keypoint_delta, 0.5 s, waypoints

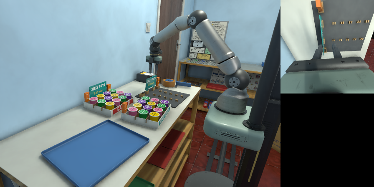R 110 327 1326, 0 100 0, 86 0 -51, 34. Base. Camera 1262, 1 35 94, 100 -4 0

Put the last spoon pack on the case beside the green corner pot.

R553518624501500501499500498 B500500500
